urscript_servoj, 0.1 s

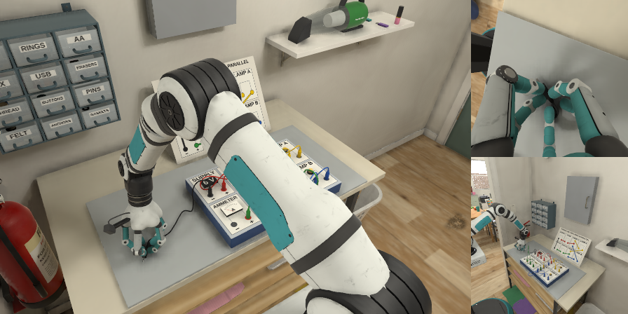R joints -12 57 86 15 50 33, 577 159 15, -25 15 -96, 81 -51 -29, 35, tips 0 -26 132, 10 -3 139, 15 21 133, -15 20 132, -13 -5 140. Torso joints 729. Base. Camera -35 255 811, 66 -41 -63, -52 -85 1
servoj([-0.2072, 0.9916, 1.5054, 0.2566, 0.8775, 0.5755])
rq_move(198)
set_thumb([0.000, -0.026, 0.132])
set_index([0.010, -0.003, 0.139])
set_middle([0.015, 0.021, 0.133])
set_ring([-0.015, 0.020, 0.132])
set_little([-0.013, -0.005, 0.140])
set_torso([0.729])
set_base([0.000, 0.000, 0.0000])

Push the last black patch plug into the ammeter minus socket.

servoj([-0.2048, 1.0026, 1.5019, 0.2715, 0.8712, 0.5596])
set_thumb([0.000, -0.026, 0.133])
set_index([0.000, 0.000, 0.134])
set_middle([0.016, 0.021, 0.132])
set_ring([-0.015, 0.021, 0.132])
set_little([-0.004, -0.001, 0.137])
